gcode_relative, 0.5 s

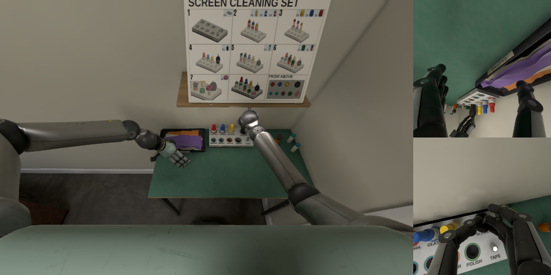R 712 -234 120, 59 -19 -78, -17 -98 11, 2, tips 0 -8 143, 23 20 147, 0 11 148, -23 19 147. L 517 150 94, 23 -39 -89, 85 52 -1, 126, tips 0 75 145, 23 -74 147, 0 -74 147, -23 -74 147. Base. Head 0 54. Camera 128 1 784, 58 0 -81, 0 -100 0

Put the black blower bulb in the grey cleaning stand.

T1 G91 G1 X0.5 Y0.0 Z-9.6 A0.0 B0.0 C0.0 S0.0
